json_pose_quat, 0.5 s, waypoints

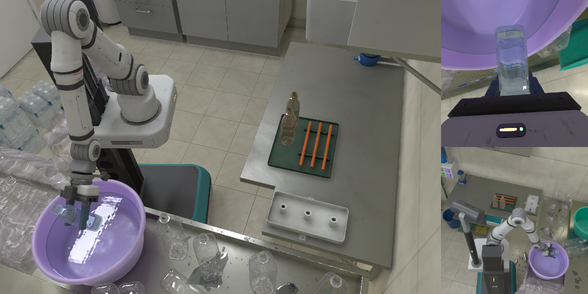R -19 -523 939, -13 -79 -60, 93 -31 21, 50. Camera 526 -988 1892, -10 62 -78, 99 7 -8
{"arm": {"position": [-0.019, -0.523, 0.939], "rotation": [0.334, 0.751, 0.485, -0.300], "gripper": 0.050}}

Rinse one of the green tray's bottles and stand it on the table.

{"arm": {"position": [0.002, -0.571, 0.939], "rotation": [0.507, 0.843, 0.107, -0.146], "gripper": 0.046}}
